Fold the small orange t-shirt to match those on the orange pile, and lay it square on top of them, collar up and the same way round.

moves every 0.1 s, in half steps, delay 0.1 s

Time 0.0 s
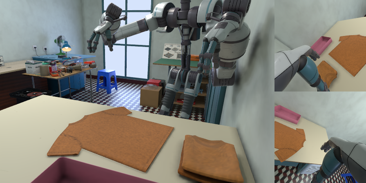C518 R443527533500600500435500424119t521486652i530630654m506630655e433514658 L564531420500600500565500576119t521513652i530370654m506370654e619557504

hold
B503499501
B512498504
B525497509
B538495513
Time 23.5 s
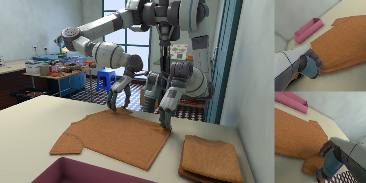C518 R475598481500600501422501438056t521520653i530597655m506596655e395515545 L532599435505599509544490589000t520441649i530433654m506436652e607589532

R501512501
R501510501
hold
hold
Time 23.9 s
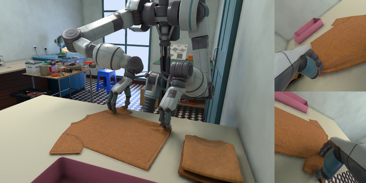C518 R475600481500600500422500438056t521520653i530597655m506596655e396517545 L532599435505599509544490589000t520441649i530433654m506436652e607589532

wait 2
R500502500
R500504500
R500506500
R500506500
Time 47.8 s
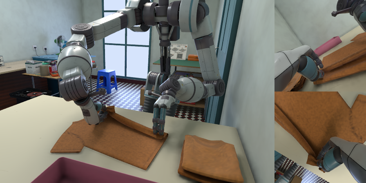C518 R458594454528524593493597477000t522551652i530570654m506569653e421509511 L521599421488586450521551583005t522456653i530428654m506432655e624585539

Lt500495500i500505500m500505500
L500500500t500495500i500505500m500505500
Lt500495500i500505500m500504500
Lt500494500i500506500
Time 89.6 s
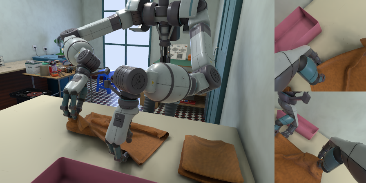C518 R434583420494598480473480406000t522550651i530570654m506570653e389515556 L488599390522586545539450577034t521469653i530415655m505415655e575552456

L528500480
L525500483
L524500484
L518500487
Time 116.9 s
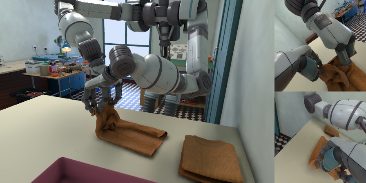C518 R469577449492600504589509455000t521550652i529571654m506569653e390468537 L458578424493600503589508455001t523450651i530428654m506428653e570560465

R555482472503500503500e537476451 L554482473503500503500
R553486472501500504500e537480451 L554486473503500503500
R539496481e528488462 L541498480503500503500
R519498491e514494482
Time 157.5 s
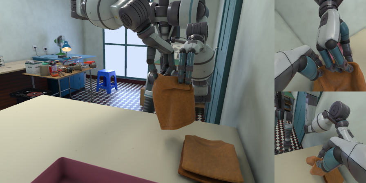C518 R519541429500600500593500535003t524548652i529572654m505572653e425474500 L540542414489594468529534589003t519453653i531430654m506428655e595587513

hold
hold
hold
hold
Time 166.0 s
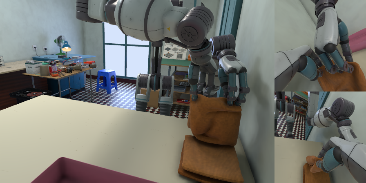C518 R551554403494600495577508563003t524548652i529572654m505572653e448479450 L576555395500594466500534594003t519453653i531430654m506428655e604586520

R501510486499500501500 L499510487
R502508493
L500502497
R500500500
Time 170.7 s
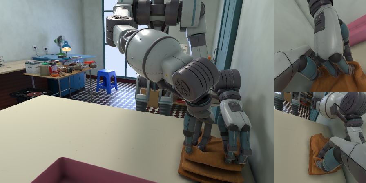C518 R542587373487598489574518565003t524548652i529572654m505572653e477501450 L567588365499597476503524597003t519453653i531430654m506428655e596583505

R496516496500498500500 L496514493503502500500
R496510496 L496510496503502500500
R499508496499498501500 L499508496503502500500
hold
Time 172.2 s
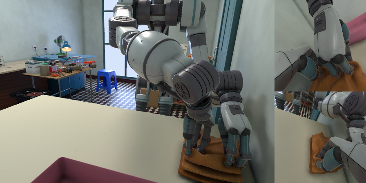C518 R542587372487598488573518566003t524548652i530572654m505572653e480502450 L567589364499598479505521598003t519453653i531430654m506428655e596583503

R504498507 L504498507501498499500
R504500510 L504498510
R505500512 L503500513
R505502514501500499500 L505500514
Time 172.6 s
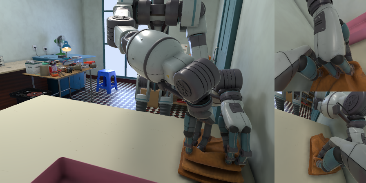C518 R542587374487598488573518566003t524548652i530572654m505572653e478502450 L567588366499598480504520598003t519453653i531430654m506428655e597583504

R505500514 L506500513
R505500512 L505500512
R504500507
hold
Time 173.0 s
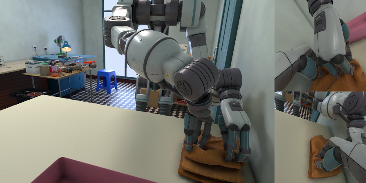C518 R543587376487599488573517566003t524548652i530572654m505572653e475502450 L568588368499598480504520598003t519453653i531430654m506428655e598583506

hold
hold
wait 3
R500506500e501496499 L501504501
R501512501e503498500 L501508501500502503500
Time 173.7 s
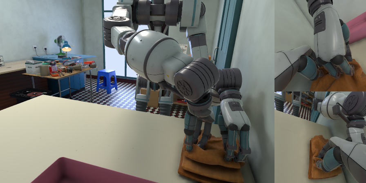C518 R543587377487599489573517566003t524548652i530572654m505572653e474502450 L568588368499598480504520598003t519453653i531430654m506428655e598583506

R501512501 L501512501
R501510501 L503510500500500500500
R497506500t499510496i499492497m501497499 L500508497501500499500t504488496i499508497m500505498
R496506498501500499500t498501499i500498499m500500501 L499504496t503496499i499502499m500502499
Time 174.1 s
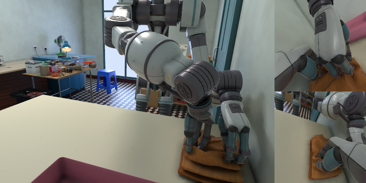C518 R544589377487599489573517566003t524548652i530572654m506572653e475502450 L569590368499598480505520598003t519453653i531430654m506428655e598584507

R493504495t497492501i500504501m500505501 L499502493503500500500t502506501i499495500m500496500
R496504496501500499500t498494501i500503501m500503501 L500502494506500500500t502503501i500498500m500499500
R496502496501500499500t498491501i500507501m500506501 L502502493t502507500i500495500m500496499
R496502496503500497500t499495501i500504501m500503501 L500502492504500499500t502504500i500498500m500499500
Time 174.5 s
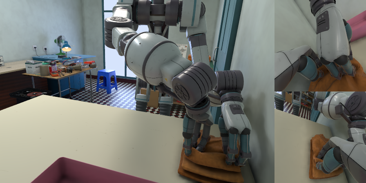C518 R543589376488599490573516566012t522542653i530574654m506574654e476503450 L569590367499598482505518598009t520456653i530427654m506426655e598583505

R495502494t500495500i500507500m500507500 L499502493t502508500i500494500m500495500
R495502494501500499500t500500499i500504500m500504500 L499498493503500500500t501506500i500496500m500498500
R496502496501500499500t500498499i500508500m500507500 L500502494504500502500t501508500i500495500m500496500
R496502496501500499500t500499500i500505501m500505501 L499500493506500500500i500499500m500498500
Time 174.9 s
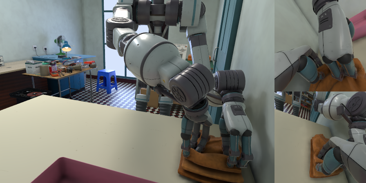C518 R542589375490599491574513566021t521537653i530579654m506580654e477503450 L569590366499599484505516599020t522462653i530421654m506422654e598582503

R496502496501500499500t500495501i500508501m500508501 L499502493t501509500i500496500m500495500
R496502496501500499500t500496500 L499500493503500500500i500498500m500497500
R497504497501500499500t500494500i501509500m500509501 L500502494503500500500t500509500i500495500m500494500
R497504497501500499500t500498500i501505500m500505501 L500500494504500499500t500507501m500497500
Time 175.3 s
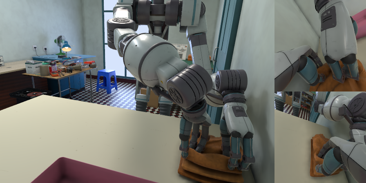C518 R541589374492599492574511566032t521533653i530585655m506586654e478504451 L568590365499599487505513599031t522470652i530418654m506418654e597581500

R496504496501500499500t500496500i501507499m500507500 L500502494t500509501i500494500m500494500
R497502497501500499500i500506500 L500502492503500500500i500496500m500496500
R497504497501500499500t501494500i500509500m500509500 L499502493503500500500t499509500i500494500m500494500
R497504497501498499500t501496500i500506500m500507501 L500500494504500499500t499506500i500497500m500497500
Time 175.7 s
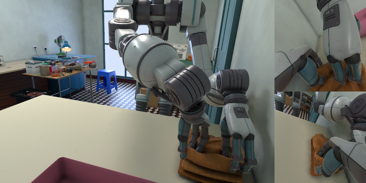C518 R540589374493600494574509566041t521529653i530591654m506591654e480504451 L568590364499599490505510599044t522476653i530412654m506412654e597580498

R497504497503498497500t500494500i500508500m500509501 L500502494504500499500t499508500i500495500m500495500
R497502497 L502502493503500500500t499505500i500497500m500497500
R497504497t500494500i500508500m500509501 L500502494503500500500t499508500i500495500m500494500
R497502497500500500500t500493500i500509500m500510500 L499500496t500509500i500494500m500494500
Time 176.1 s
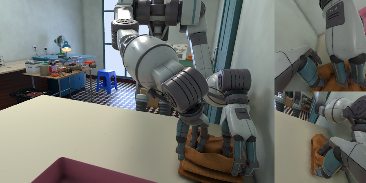C518 R539589373495600495574507567054t521523653i530598654m506597654e483505451 L568591363499600493505507600055t522482653i530407654m506407654e597579495

hold
Ri499505501m500507501 Lt500506500m500497500
Ri499501501 Lt500503500
Ri499500501m500503501 Lt500501500
Ri500498500m500501501 Lt500499500
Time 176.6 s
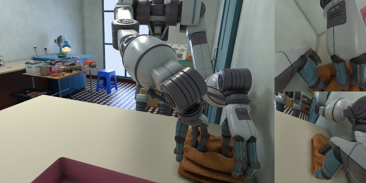C518 R539589373495600495574507567067t521517653i529605655m506604654e483505451 L568590362500600493505507600067t521489653i530401654m506401654e596579494

Ri500498500m500500501
Ri500497500m500500501 Lt500498500
Ri500497500m500500501 Lt500497500
Ri500497500m500500501 L501500499t500497500
R500496500i500497500m500499501 L500492500t500497500
R500486500i500497500 L499484499t500497500
R499476499i500497500m500499500 L496474498t500497500
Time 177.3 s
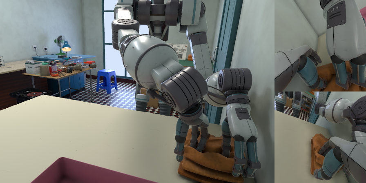C518 R539589373495600496574507567064t521517653i530601655m506601655e483505451 L568590362499600493505507600064t521485653i530401654m506401654e597579494

R499472499i500499500 L496470498
R500466500m500499499 L497468500t500499500
R500464500m500499499 L497466503
R500462500500502500500 L498462504
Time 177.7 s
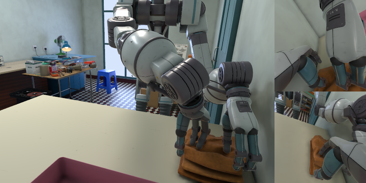C518 R539583373495600495574507567062t521517653i529599655m506600655e479502450 L568584362499600493505507600061t522483653i530401654m506401654e596578492

R499464501500504500500e476476494 L497460503
R493462507500508500500e453476496 L497460505497500500500
R481460512499512501500e428476497 L497458505494500500500
R466464525501514501500 L498462510494500500500
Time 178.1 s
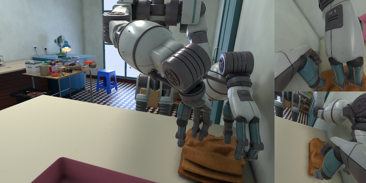C518 R539575373494600495576508565062t521517653i529599655m506599654e472497449 L567576363499600492505508600061t522483653i530401654m506401654e596576490

R454464533500514500500 L498462510493500501500
R447460537500514500500 L498460510493500501500
R442464541500514500500e388478519 L499464511494498500500
R442470543500512500500e397478522 L501466510496498501500
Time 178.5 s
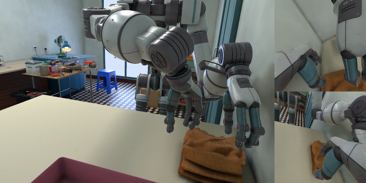C518 R530567379492600495582510557062t521517653i529599655m506599654e451493451 L567568364499599487505513599061t522483653i530401654m506401654e597576490

R441472542500512500500 L501470510496500501500
R447476539501510501500 L501474510
R454480533501508501500 L500480508497500500500
R475490520 L501488504
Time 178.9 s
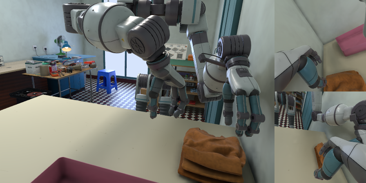C518 R519561387491599494586511550062t521517653i529599655m506599654e431489456 L567561366499599484505516599061t522483653i530401654m506401654e597576490

R490496506
hold
hold
hold
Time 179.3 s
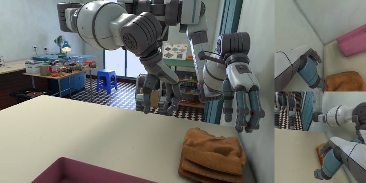C518 R515560390490599495587511549062t521517653i529599655m506599654e427489458 L567560367499599483505517598061t522483653i530401654m506401654e597576490

hold
hold
L499500501
hold
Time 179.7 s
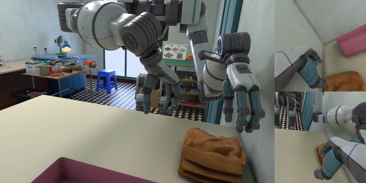C518 R515560390490599495587511549062t521517653i529599655m506599654e427489458 L567559367499599483505517598061t522483653i530401654m506401654e597576490

hold
hold
hold
Le480504502
Le460508503
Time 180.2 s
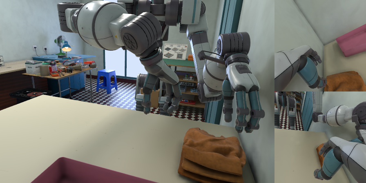C518 R515560390490599495587511549062t521517653i529599655m506599654e427489458 L567560367499599483505517598061t522483653i530401654m506401654e597576490

hold
hold
hold
hold
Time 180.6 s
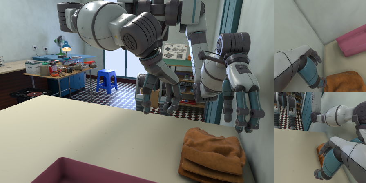C518 R515560390490599495587511549062t521517653i529599655m506599654e427489458 L566559367499599483505517598061t522483653i530401654m506401654e592577490

hold
hold
R492498512500506500500t500499500i500502500m500501500
R484496525499510499500t500498500m500502500 Le517496498
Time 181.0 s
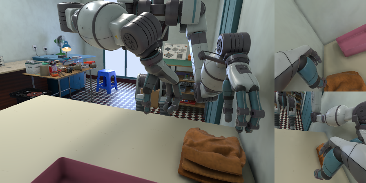C518 R515560390490599495587511548062t521517653i529599655m506599654e427489458 L567560367499599483505517598061t522483653i530401654m506401654e592577490

R478494536500512497500t500496500i500505500m500504500e448492525 Lm500501500
R476492543500512497500t500498500i500501500m500501500e445490528 L499498501t500499500i500501500
R476492545500514497500t500496500i500504500m500504500e440492532 L496500501t500496500i500502500
R473492548500516497500t500498500i500501500m500501500e437494537 L496500501t500499500i500501500m500501500
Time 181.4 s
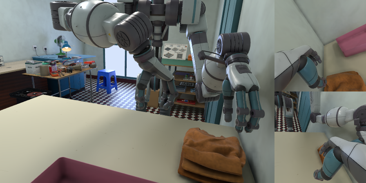C518 R511559398491599495591510541068t521514653i530602655m506602654e418487462 L566559367499599483505517598061t522483653i530402654m506401654e594577490

R469492552502518496500t500495500i500505500m500505500 L494500500501502499500t500498500i500502500m500501500
R467490556502518496500t501499500i500501500m500501500 L493500501503504497500t499500500i500501500m500502500
R467492559500518497500t501496500i500504500m500504500 L487504503506506498500t500497500i500502500m500501500
R468490560500520497500t500498500i500501500m500501500 L480506504507508499500t500499500i500501500m500501500
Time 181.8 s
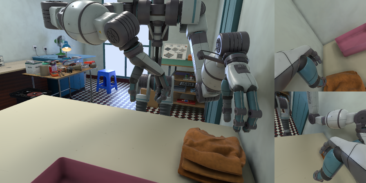C518 R505557409492600497595508529075t521511653i530606655m506606654e404486471 L565560367499599485507515599057t521481653i530403654m506403654e594576489

R464488562500520497500t500495500i500505500m500505500e433484554 L474508504507508499500
R462488563502522496500t500499500i500501500m500501500e434484558 L468512507510508499500
R462490566503522497500t500496500i500504500m500504500e435488563 L463514506510510499500m500501500
R462488566502522496500t500498500i500502500m500502500e438490566 L460512506509510498500e506490486
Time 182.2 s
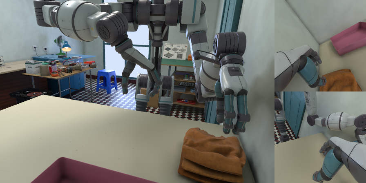C518 R498555421494600497599507514081t521507653i530609655m506609654e390484482 L560562369499600491513509599055t522480653i530404654m506403654e593576487

R462488566502520496500t500495500i500505500m500505500e441488569 L463516506509510498500t500497500i500502500e511490488
R462490566500520497500t500498500i500501500m500502500 L467520505510510499500t500499500i500501500m500501500e503492489
R462490566500522497500t500496500i500504500m500504500 L471518504510510499500t500497500i500502500
R462490566502522496500t500498500i500502500m500502500 L473516503513512497500t499500500m500501500
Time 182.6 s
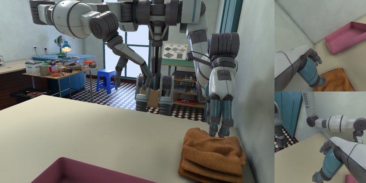C518 R490552435495600498600505499089t521503653i530612655m506613654e378481496 L552565370500600497520503598053t522478653i530405654m506404654e593574485

R464490564502520496500t500495500i500505500m500505500 L477516501514514495500m500501500
R464490562501520499500t500498500i500502500m500502500 L480518499514516495500m500501500
R467492559501520499500t500496500i500504500m500504500 L483520499513516497500m500501500
R470490556500518497500t500498500i500502500m500502500 L484518500513514497500t500499500m500501500
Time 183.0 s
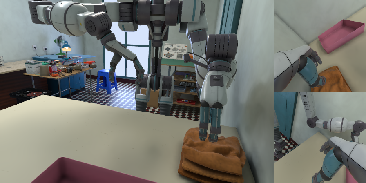C518 R483550448497600499599503484097t521499653i530617655m506617654e368480512 L548569371504600506530493595051t521478653i530406654m506406654e592572481

R471490555500518497500t500495500i500505500m500505500e469488573 L484518500513514497500t501497500i500502500
R470490551501516499500t500498500i500502500m500502500e472486571 L486518499512514495500t500499500i500501500m500501500
R472492547501514499500t500496500i500504500m500505500e476490567 L487518498510512496500t500498500i500502500
R476494543500514497500t500498500i500502500m500502500 L492518500510510496500t500500501i500501500m500501500
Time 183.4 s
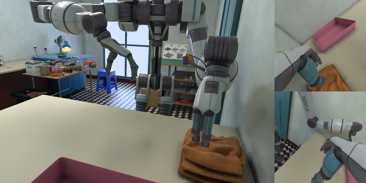C518 R477548459499600499596501472105t521495653i530621655m506621654e362478527 L545572371508599514539484591049t521476653i530408654m506407654e591569477

R478496538501512499500t500495500i500505500m500505500 L492518500509510498500t500500501i499500500
R483494532501510499500t500493499i500506499m500507500 L493512498507508499500t500501500i500499500
R490496519501506499500i500506499m500507500 L496508498504504499500t500500499
hold
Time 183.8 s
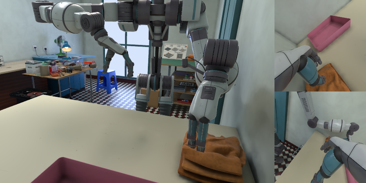C518 R473547466500600500593500464119t521488652i530628654m505628655e358477539 L544576371510597520544478587048t521476654i530408654m506407654e590567474

hold
hold
R500500500
hold
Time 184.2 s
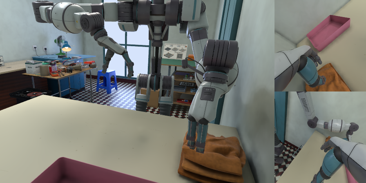C518 R473547467500600500593500464119t521486652i530630653m505630654e358477541 L544576371511597520544477587048t521476653i530407654m506407654e590567474

hold
hold
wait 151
L499506499500502500500t500498500i500503500m500503500
L497512497t500496500i500502500m500501500
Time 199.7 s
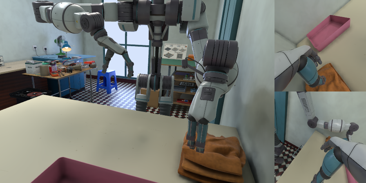C518 R473547467500600500593500464119t521486652i530630653m505630654e358477541 L543576371511597520544478587048t521476653i530407654m506407654e590567474

L496518496500504500500t500499500i500501500
L493518495500504500500t500497500i500503500m500503500
L492520494500506500500t500497500i500505500m500505500
L492522494501506501500
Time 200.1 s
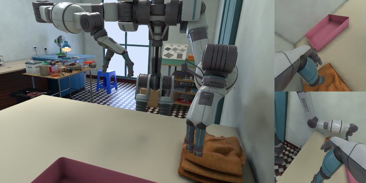C518 R473547467500600500593500464119t521486652i530630653m505630654e358477541 L542579370511597520546477586042t521473653i530411654m506410654e590567474

L495522494501506501500t500497500i500505500m500505500
L496522496500506500500t500497500i500504500m500504500
L497522497499506501500t500497500
L499522499499504501500t500497500
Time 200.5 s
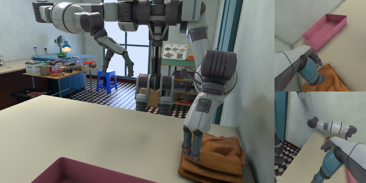C518 R473547467500600500593500464119t521486652i530630653m505630654e358477541 L541584369512597520550477583033t522470653i530417654m506416654e590567474

L500520500500502500500t500497500i500503500m500501500
L500518500t500501500i500500501
L500518500t500499500i500501500
L500518500i500499500
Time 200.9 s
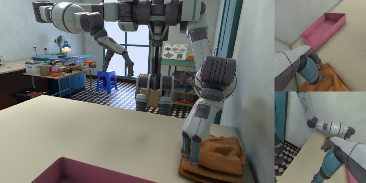C518 R473547467500600500593500464119t521486652i530630653m505630654e358477541 L541588369512597519551477583030t522468653i530418655m506417654e590568475

L500514500
L500512500
L500510500
L500510500
